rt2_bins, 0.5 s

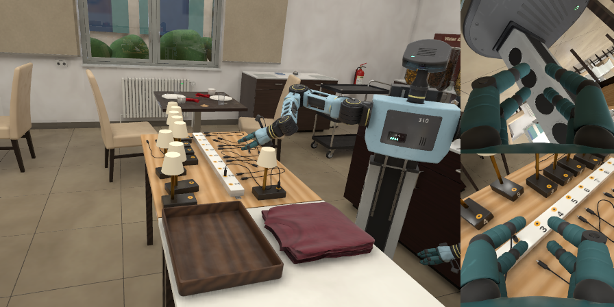R 253 -650 985, -6 -84 -54, -100 6 1, 26, tips 19 -21 131, 19 21 131, -19 21 131, -19 -21 131. L -27 223 477, -10 -77 -63, 66 -53 53, 17, tips 19 17 131, 19 -17 131, -19 -16 131, -19 17 131. Base. Camera 1579 -200 1465, -87 -34 -36, -38 92 7

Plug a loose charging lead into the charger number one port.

0 119 137 114 94 126 198 196 128 128 128 128 128 128 128 128 128 128 128 128 128 128 128 128 128 128 215 128 128 128 128 128 128 128 128 128 128 128 128 128 128 128
